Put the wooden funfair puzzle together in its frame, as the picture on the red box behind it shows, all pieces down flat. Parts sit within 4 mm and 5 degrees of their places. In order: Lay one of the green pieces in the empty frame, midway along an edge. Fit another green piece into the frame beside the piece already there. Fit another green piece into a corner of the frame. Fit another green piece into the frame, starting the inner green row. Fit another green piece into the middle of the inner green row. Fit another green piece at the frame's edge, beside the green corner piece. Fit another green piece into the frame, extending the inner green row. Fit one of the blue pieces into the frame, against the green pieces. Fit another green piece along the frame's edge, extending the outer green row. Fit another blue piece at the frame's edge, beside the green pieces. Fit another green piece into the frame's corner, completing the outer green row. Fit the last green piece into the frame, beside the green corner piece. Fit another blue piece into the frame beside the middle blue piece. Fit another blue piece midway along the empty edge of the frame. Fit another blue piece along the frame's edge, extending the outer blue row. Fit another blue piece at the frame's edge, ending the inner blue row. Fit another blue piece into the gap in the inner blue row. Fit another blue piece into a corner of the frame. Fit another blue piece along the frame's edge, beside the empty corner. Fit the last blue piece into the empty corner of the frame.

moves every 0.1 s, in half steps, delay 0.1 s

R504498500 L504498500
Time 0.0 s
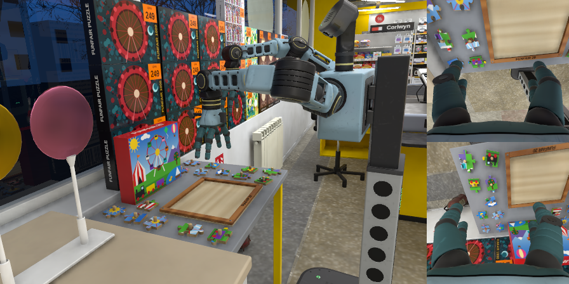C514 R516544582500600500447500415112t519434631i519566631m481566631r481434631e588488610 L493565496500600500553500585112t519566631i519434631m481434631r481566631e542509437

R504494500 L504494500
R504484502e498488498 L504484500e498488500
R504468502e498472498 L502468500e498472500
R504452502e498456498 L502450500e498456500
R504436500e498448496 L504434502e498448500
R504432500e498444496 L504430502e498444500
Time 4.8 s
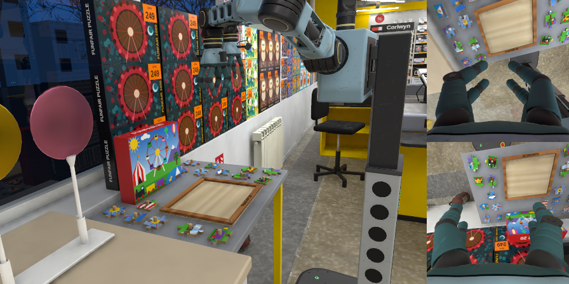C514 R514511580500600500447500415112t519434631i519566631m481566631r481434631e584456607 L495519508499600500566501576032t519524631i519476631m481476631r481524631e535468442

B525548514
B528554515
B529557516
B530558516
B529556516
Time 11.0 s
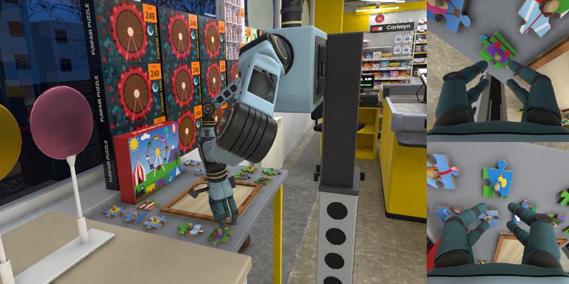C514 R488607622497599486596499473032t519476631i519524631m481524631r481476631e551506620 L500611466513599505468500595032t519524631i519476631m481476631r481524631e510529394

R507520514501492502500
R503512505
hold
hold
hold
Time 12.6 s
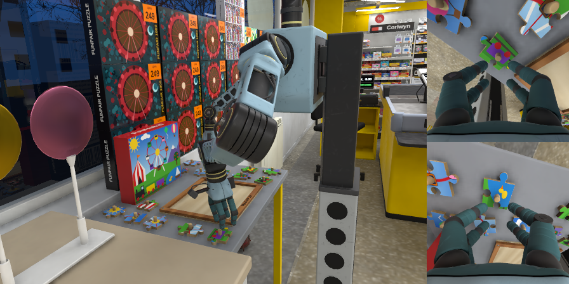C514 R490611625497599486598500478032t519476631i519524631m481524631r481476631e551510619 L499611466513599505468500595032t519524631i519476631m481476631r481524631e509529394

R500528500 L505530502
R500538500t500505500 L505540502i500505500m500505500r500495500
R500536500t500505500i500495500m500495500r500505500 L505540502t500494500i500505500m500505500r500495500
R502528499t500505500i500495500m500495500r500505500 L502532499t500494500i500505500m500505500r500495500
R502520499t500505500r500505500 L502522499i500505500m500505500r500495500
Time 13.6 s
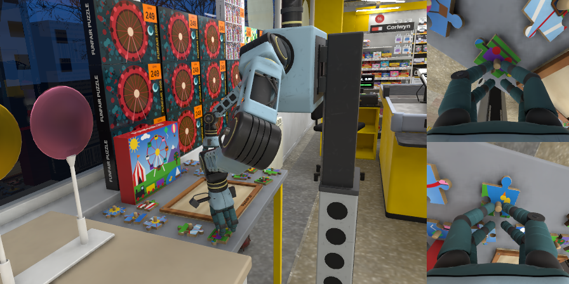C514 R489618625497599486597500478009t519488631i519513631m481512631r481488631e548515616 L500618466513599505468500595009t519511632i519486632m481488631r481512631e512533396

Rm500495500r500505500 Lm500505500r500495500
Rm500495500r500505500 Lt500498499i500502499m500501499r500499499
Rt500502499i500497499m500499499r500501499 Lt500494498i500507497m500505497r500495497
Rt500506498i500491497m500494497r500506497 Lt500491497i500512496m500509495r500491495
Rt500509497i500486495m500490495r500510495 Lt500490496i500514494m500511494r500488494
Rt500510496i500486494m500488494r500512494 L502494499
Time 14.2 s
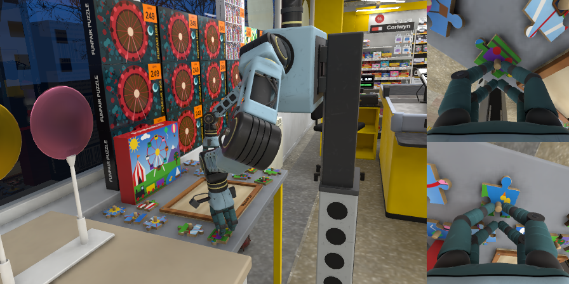C514 R489618625497599486598500478008t519489631i519513631m481507630r481494630e548515616 L500619466513599505468500595007t519511631i519488631m481494630r481506630e512533396

L502486499r500490495
Rt500508497 L503470501500504500500i500513495
L503456505500512500500
L508450516500532500500
L513450527499556498500
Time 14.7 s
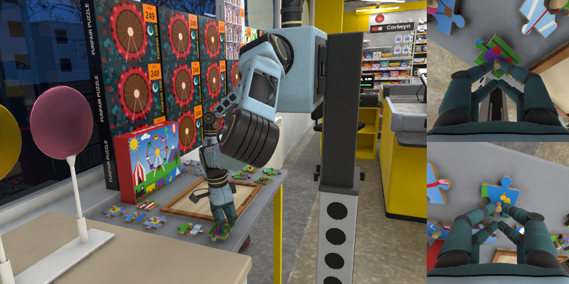C514 R489618625497599486598500478007t519489631i519512631m481506630r481494630e548515616 L500614467513599504471500596006t519510631i519488631m481494630r481506630e511532395

L519458540499584498500
L520470550500604500500
L521482559500618500500
L518490562500624500500
L517496565500626500500e469564579
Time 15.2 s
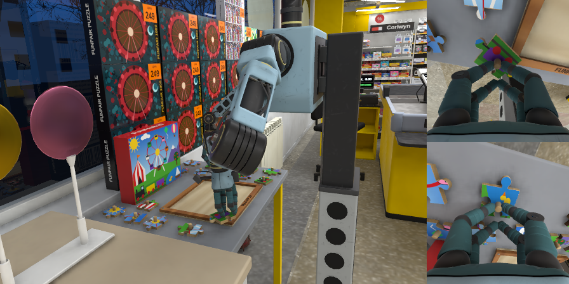C514 R489618625497599486598500478007t519489631i519512631m481506630r481494630e548515616 L503608475513599496531500595006t519510631i519488631m481494630r481506630e506538401

L514498566500628500500e466556583
L513498569502628499500e448540587
L510498573502628499500e425520593
L508498574501626497500e408502599
L507500574500626500500e410494605
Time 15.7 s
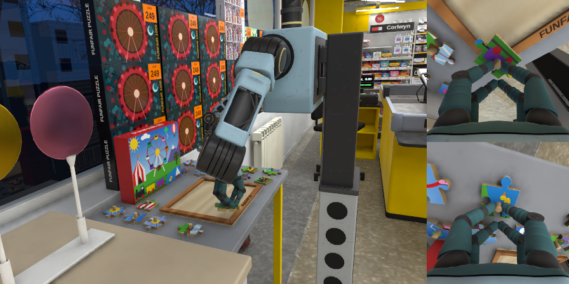C514 R489618625497599486598500478007t519489631i519512631m481506630r481494630e548515617 L505607488505599487592500539006t519510631i519488631m481494630r481506630e498548417

L506500577500626500500e415484609
L506500579500628500500e430484609
L506498583502628499500e447486607
L509498584501626497500
L510498586502624499500
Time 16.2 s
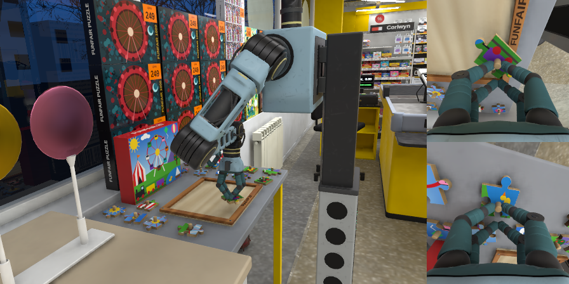C514 R489618625497599486598500478007t519489631i519512631m481506630r481494630e548515617 L506607504494599487590500455006t519510631i519488631m481494630r481506630e482546439

L511498583502618499500
L511500574500602500500
L510502559500582500500
L508506540500556500500
L505506524502534499500
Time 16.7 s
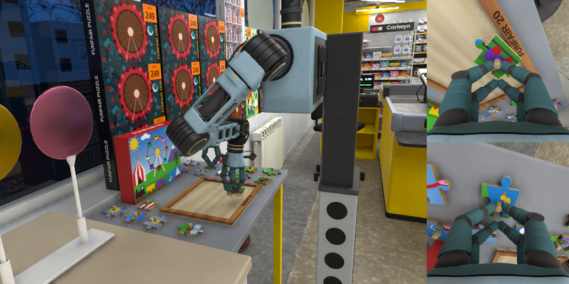C514 R489618625497599486598500478007t519489631i519512631m481506630r481494630e548515617 L508608519487599494539499408006t519510631i519488631m481494630r481506630e477543456

L502506510502518499500e503502507
L501506502
L502506499
hold
hold
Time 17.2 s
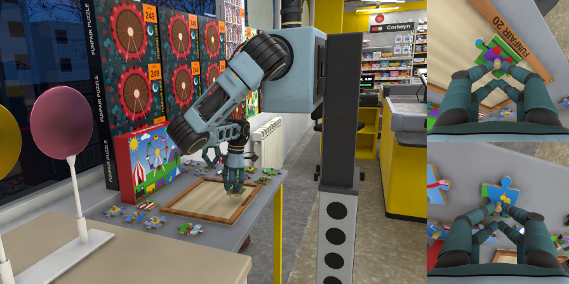C514 R489618625497599486597500478007t519489631i519512631m481506630r481494630e549515617 L508609522487599496528500404006t519510631i519488631m481494630r481506630e477542459

L501500497
L501500497
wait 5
L497510495
L497522493500502500500
L497528493
L497528495
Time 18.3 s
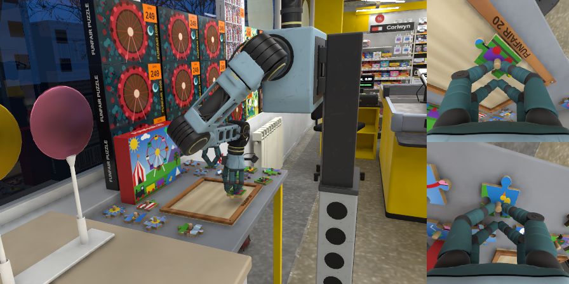C514 R489618625497599486598500478007t519489631i519512631m481506630r481494630e548515617 L508611522487599496528500404006t519510631i519488631m481494630r481506630e478543459

L498524496
L501520497
L501518497
L501514497
L501510497
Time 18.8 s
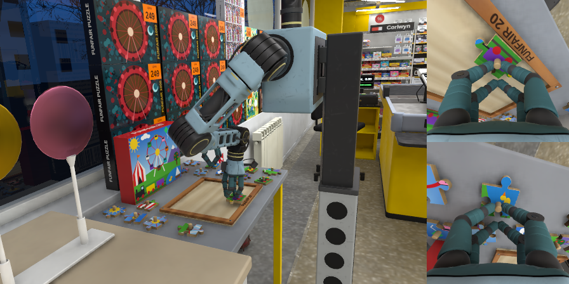C514 R489618625497599486598500478007t519489631i519512631m481506630r481494630e548515617 L508615521487599496527500404006t519510631i519488631m481494630r481506630e478544459

L501506497
hold
hold
hold
R501492497 Lt500494498i500510496m500507497r500493497
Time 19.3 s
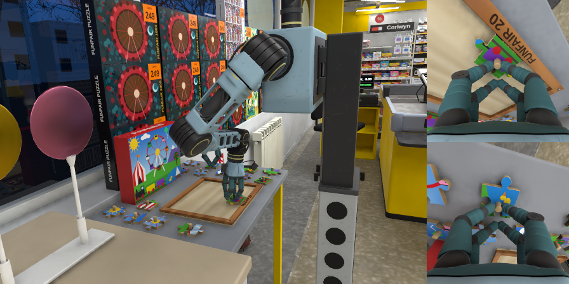C514 R489618625497599486598500478007t519489631i519512631m481506630r481494630e548515617 L508617521487599496527500404006t519510631i519488631m481494630r481506630e479544459

R501482497 L501496497t500498499i500504499m500503499r500497499
R503468492 L501488497t500501500i500499500m500499500r500501500
R506454484 L501476497t500503500i500497500m500497500r500503500
R514448460e521452521 L496464495500496500500t500505500i500495500m500495500r500505500
R521446432 L486458489500490500500t500514500i500487500m500485501r500515501
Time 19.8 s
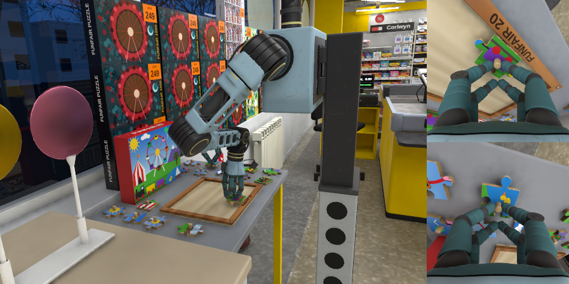C514 R490614624497599486598500478007t519489631i519512631m481506630r481494630e550512618 L508615521487599496527500404011t519513631i519486631m481492630r481508630e478544459

R531458401 L461462474500472500500t500511500i500490500r500515501
R539472377e527474516 L434472458500452500500t500507500i500494500m500488501
R543486362e525490510 L404484437500428500500
R544494355 L380494424500412500500r500503500
R543496353e507510501 L367498415498400501500e492476400
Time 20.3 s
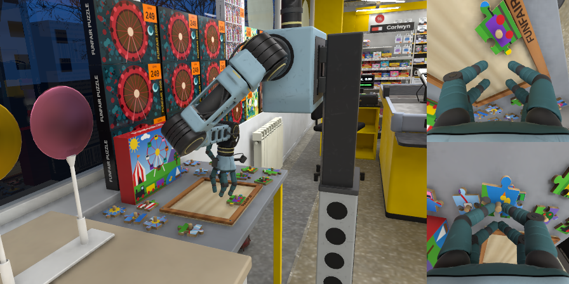C514 R496607604497599487597500478007t519489631i519512631m481506630r481494630e556504622 L497609515489599493552500415032t519524631i519476631m481477631r481523631e475540451

R545498352e496516497 L359500412499396503500m500499500e498476403
R545498352 L359498412499392503500
R546498354498502501500 L360498414499392503500
R546498354 L361498418499392503500
R546498354 L360500420499394503500
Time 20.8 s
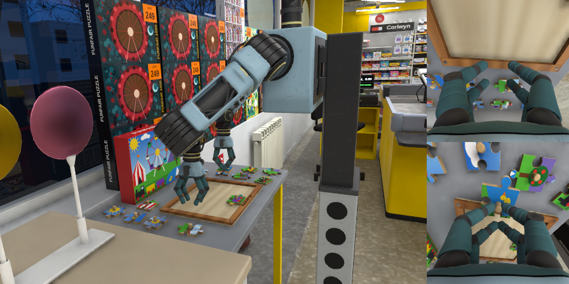C514 R504607576497599487597500477007t519489631i519512631m481506630r481494630e555507621 L470609498496599487595499469032t519524631i519476631m481476631r481524631e474535433

R546498354 L361500422499394503500
R546500354e439538460 L359498423501394502500
R546500359 L361498426501392502500
R544498364 L362498428501392502500
R539500382500502500500 L364498432501396502500
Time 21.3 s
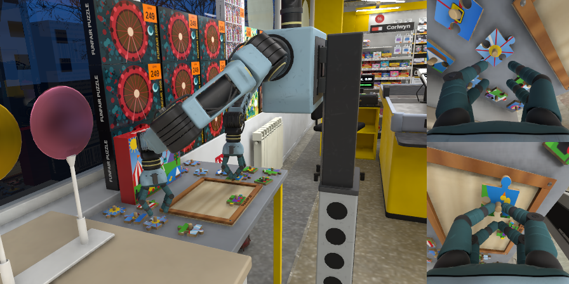C514 R513607548497599487597500477007t519489631i519512631m481506630r481494630e545513615 L443609484506599487591499540032t519524631i519476631m481476631r481524631e474531426

R531500406 L371498437499402503500
R523502436 L387500448499414503500
R513504463 L410504459499430503500
R509506482 L439508474499452503500
R504506494 L465512486499472503500
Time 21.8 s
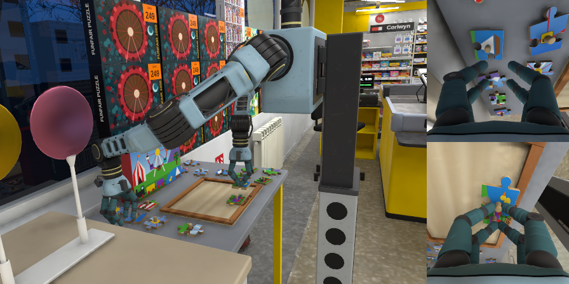C514 R517608532497599487597500476007t519489631i519512631m481506630r481494630e537521607 L419610473513599493552499586032t519524631i519476631m481476631r481524631e471530431

L484512494
R503502501 L495510498
L500508500
hold
hold
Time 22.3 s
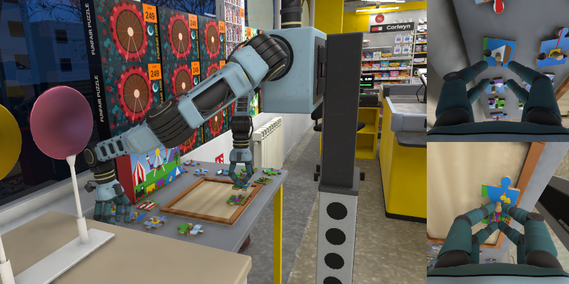C514 R517609532497599487597500476007t519489631i519512631m481506630r481494630e537522606 L416612471512599494544500590032t519524631i519476631m481476631r481524631e470530435

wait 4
R503500501 L504496500
hold
hold
R503500501
hold
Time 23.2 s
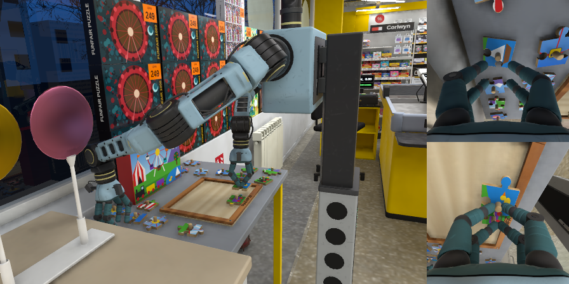C514 R518609532497599487597500476007t519489631i519512631m481506630r481494630e537522606 L416612471512599494544500590032t519524631i519476631m481476631r481524631e470531435

R503500501
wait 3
L503498501
hold
hold
R503512501500502500500 L503510501t500495500i500506500m500505500r500495500
R503524501500504500500 L503522501
R503530501500506500500e500514491 L503532501m500505500r500495500
R503528501e498510492 L502532499t500495500i500506500m500505500r500495500
R503524501 L502524499i500506500m500505500r500495500
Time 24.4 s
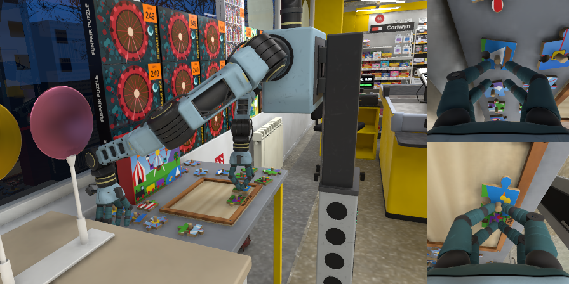C514 R518612532496599487597500474007t519489631i519512631m481506630r481494630e537523606 L416615471512599494544500590021t519519631i519481631m481481631r481519631e470531437

R503522501 L502516499t500496500m500505500r500495500
R503518501 Lt500495500i500506500m500505500r500495500
R502514499 Li500506500m500505500r500495500
R503510501 Lt500496500i500506500m500505500r500495500
R502506499 Lt500501500i500501500m500505500r500495500
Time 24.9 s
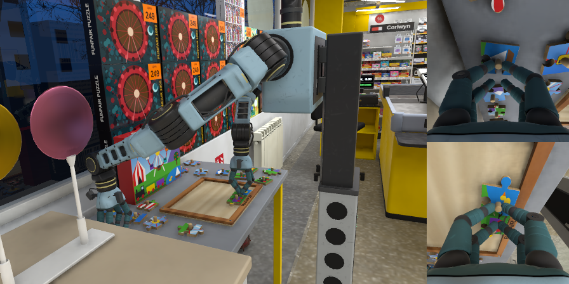C514 R518616532496599487596500473007t519489631i519512631m481506630r481494630e537525604 L416618471512599494545500590009t519513631i519488632m481488631r481512631e470532440

R503504501 Lm500505500r500495500
Lm500505500r500495500
Lt500499500i500504499m500501500r500499500
Lt500495499i500509497m500505498r500495498
Lt500492497i500513495m500509495r500491495
Lt500490496i500515493m500512493r500488493
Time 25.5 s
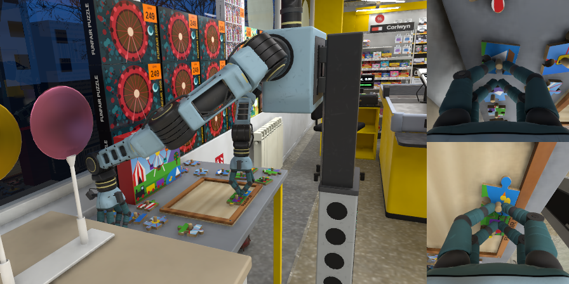C514 R518617532496599487596500474007t519489631i519512631m481506630r481494630e537526604 L416618471512599494544500590009t519514631i519489632m481493631r481507631e470532440

Rt500506497i500490496m500492496r500508496 Lt500493497i500510495m500507496r500493496
R502498499t500502499i500497499m500497499r500503499 L503492501t500496498i500506497m500503498r500497498
R502496499t500499500i500501500m500501500r500499500 L504484500t500496499r500497499
R502486499t500497500i500503500m500503500r500497500 L508468503500502500500
R503476501t500495500i500505500m500505500r500495500 L518456509500506500500
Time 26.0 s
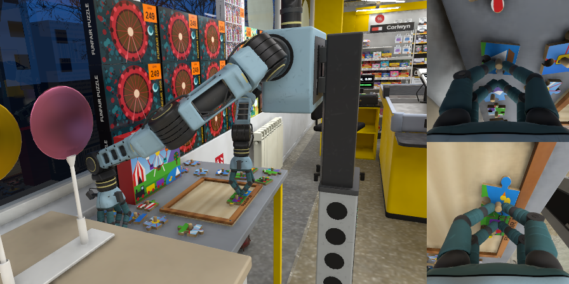C514 R518617532496599487596500473008t519488631i519513631m481507630r481494630e537526604 L416618471512599494544500590007t519513631i519490631m481494630r481506630e470532439

R504464505t500486500i500514500m500515500r500484500 L541448525500516500500
R509458509t500489500i500510500m500515500 L570448544500526500500
R518464525t500493500i500506500 L604456566499538498500t500495498i500508497m500505498r500495498
R530474545500502500500m500506500r500494500e532470540 L630468582499546498500i500510496m500506497r500494497
R544486565e554468552 L647482594499552498500t500493498i500511496m500508497r500493497
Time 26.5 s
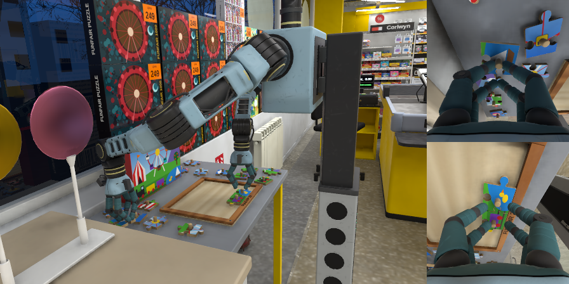C514 R519611533496599487596500473032t519476631i519524631m481521631r481479631e539523607 L424609477511599492555501584007t519513631i519489631m481494630r481506630e471530431

R555494583500504500500e569464558 L654490600501556497500t500493497i500512495m500509496r500491496
R563498592500504500500e594468562 L656496601501558497500t500492497i500513495m500510496r500490496
R564500593500504500500e619478559 L656498601501558497500i500514494m500510495r500490495
R567500594500504500500e640482553 L655500603501558497500
R567500594500504500500e652482541 L654500602501558497500
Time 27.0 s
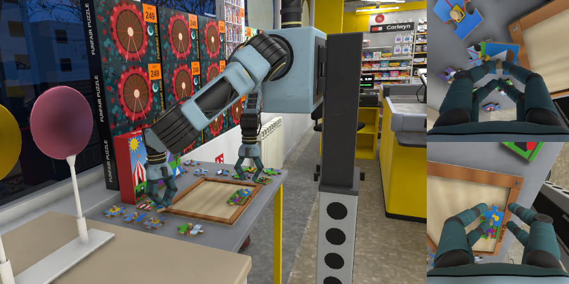C514 R528609549496599487596500471032t519476631i519524631m481523631r481477631e553517618 L452607495508599488581501559006t519512631i519490631m481494630r481506630e473534432

R568500596502506499500e651474530 L653498602502558499500t500493497i500512495m500508496r500492496
R566500597 L653498602500558500500t500494498i500511496m500507497r500493497
R566500597502504499500 L651498603500558500500t500497499i500506498m500503499r500497499e524540606
R566500597500504500500 L651498603502558499500
R565498595500504500500 L649498604502558499500i500507497
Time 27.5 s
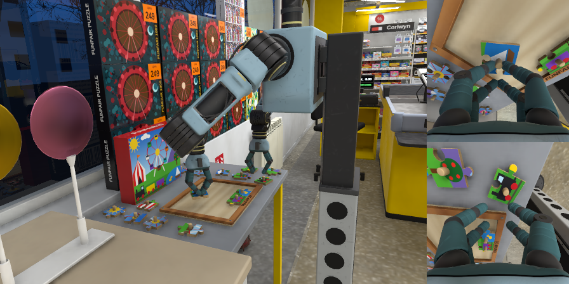C514 R541609567495599487595500468032t519476631i519524631m481523631r481477631e582511624 L482607516503599486597501523007t519513631i519490632m481494630r481506630e475541448

R565498595500506500500 L648498602502558499500
R563498592 L646498601502556499500t500496498m500505498r500496498
R562500588502504499500 L638498596502554499500t500495498i500509497m500506498r500495498e565508624
R553502574502504499500 L621500582502546499500t500494498i500510496m500507497r500493497e566504606
R543506562 L598502566502538499500t500493497i500511495m500508496r500492496e561500586
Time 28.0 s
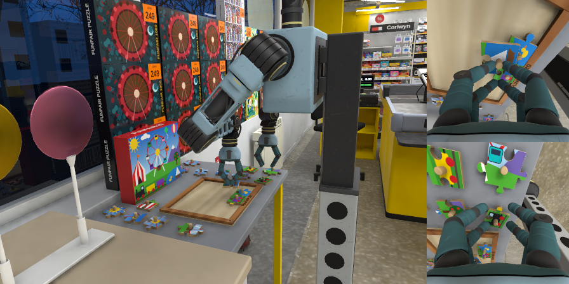C514 R553609586495599486594500466032t519476631i519524631m481523631r481477631e604502621 L510607536497599486599500485007t519513631i519490631m481494630r481506630e484545473

R528510540 L567504543502526499500t500492497i500512494m500509495r500491495e544498559
R517512523 L539504526t500491497i500514494m500511495r500490495e528498535
R509512509 L519506511m500510495e515500517
R504510503 L508506503t500494498i500509496m500506497r500494497e508502507
R502508499 Lt500496499i500506498m500503499r500497499
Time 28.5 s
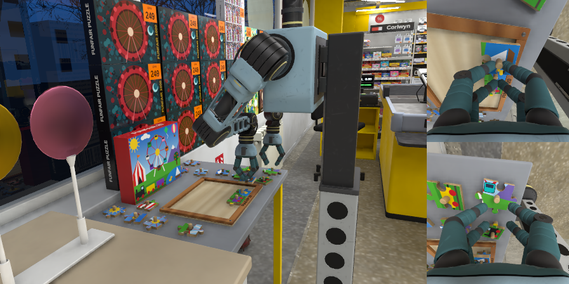C514 R559611595495599487593500464032t519476631i519524631m481523631r481477631e609499619 L524608545495599487594500467006t519513631i519490631m481494630r481506630e493545484

L502504499
hold
hold
hold
hold
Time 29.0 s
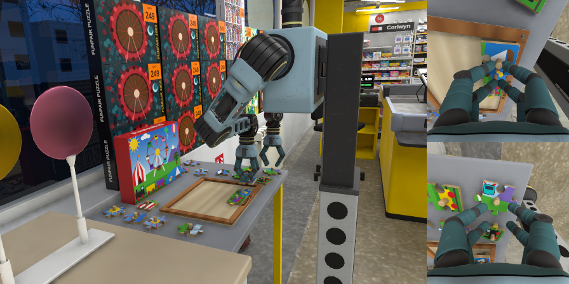C514 R559612595495599487593500464032t519476631i519524631m481523631r481477631e609499619 L524609546495599487594500467007t519513631i519489632m481494630r481507630e493545485

hold
L500498496
R500498496 L497500495
hold
R499498494
hold
L501498497
hold
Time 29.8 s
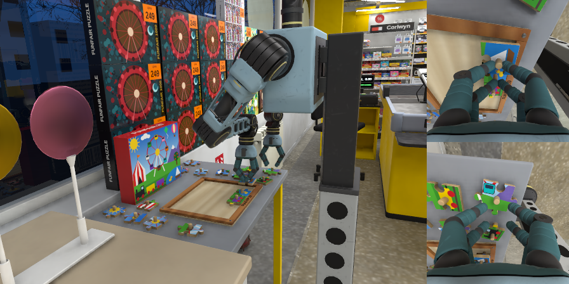C514 R559612595495599487593500464032t519476631i519524631m481523631r481477631e608499619 L524609545495599487594500467007t519513631i519489632m481494630r481507630e493545484

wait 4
R499510498t500504500i500495500m500496500r500504500 L499512498500506500500
R497522499 L498522496500510500500
R497530499t500504500i500495500 L498528496
R496530497t500504500i500495500m500496500r500504500 L499526498
R499524498t500504500i500495500m500496500r500504500 L499524498
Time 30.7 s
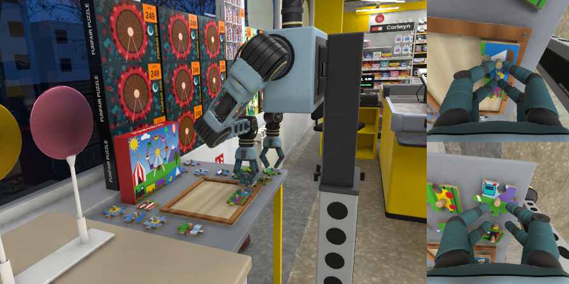C514 R559615595495599487593500464024t519479631i519520631m481520631r481480631e606501620 L523612545495599487593500464007t519513631i519489632m481494630r481507630e493545484

R499516498t500504500i500495500r500504500 L501520497
Rt500504500i500495500m500496500r500504500 L501518497
Rt500504500i500495500m500496500r500504500 L503514496
Rt500504500i500495500r500504500 L501510497
Rt500504500i500495500m500496500r500504500 L501506497
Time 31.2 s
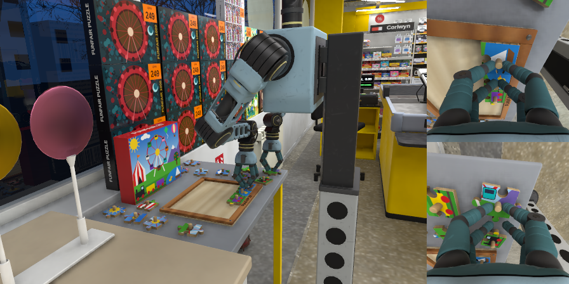C514 R558618595495599487593500464012t519485631i519513631m481515631r481485631e603502621 L523616545495599487593500463007t519513631i519489632m481494630r481507630e494546484

Rt500499500i500499499r500504500 L501504497
Rt500499500m500496501r500504501
Rm500496501r500504501
Rm500496500r500504500
Ri500500501m500495500r500506500
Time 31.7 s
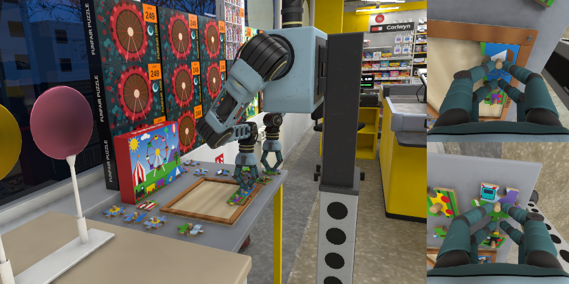C514 R558618595495599487593500464010t519486631i519512631m481510631r481490631e603502621 L523617545495599487593500463007t519513631i519489632m481494630r481507630e495546484

Rt500502499i500498499m500497498r500503498
Rt500506498i500493498m500493497r500507497 Lt500497499i500505498m500503499r500497499
Rt500509497i500488495m500489494r500511494 L501498497t500499500i500502500m500501500r500499500
R501498497t500508497i500487495m500489494r500511494 L501496497t500501500i500499500m500499500r500501500
R501492497t500508497m500489494r500511494 L499486498t500503500i500496500m500497500r500503500
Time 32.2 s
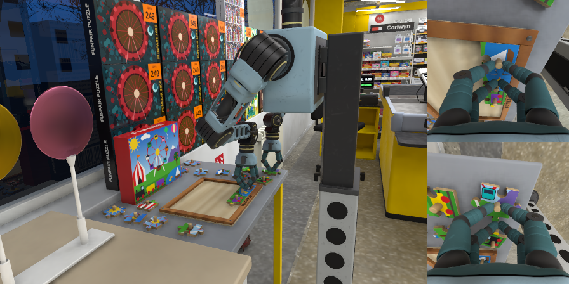C514 R558618595495599487593500464007t519487631i519511631m481506630r481494630e603503621 L523617545495599487593500463008t519513631i519489632m481493631r481507630e495546484

R500484496m500489495 L498476496t500505500i500495500m500495500r500505500
R496468491500496500500r500511495 L497464493t500513499i500486499m500485500r500515500
R490456483500488500500 L491458482500498500500t500509499i500489499m500485500r500514500
R470448461500470500500 L474464459500496500500t500505500r500512500e466500461
R449450435500448500500 L453474429500492500500m500494500e452502432
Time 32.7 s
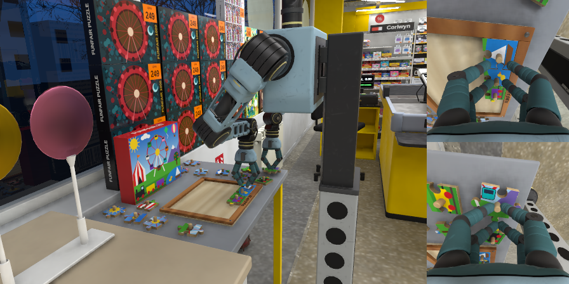C514 R558614594495599487594500466007t519488630i519511631m481506630r481495630e605501620 L523612545495599487593500463029t519524631i519479632m481482631r481518631e492545484

R421460404500422500500 L429486397500490500500i500499500e438502397
R403474384500402500500e372560528 L412494371498486501500e432494371
R391486373500390500500e332574520 L400498355498484501500e431484351
R387492365500384500500 L397498348498484501500e441470342
R385496364498382501500 L396498346498484501500e451458337
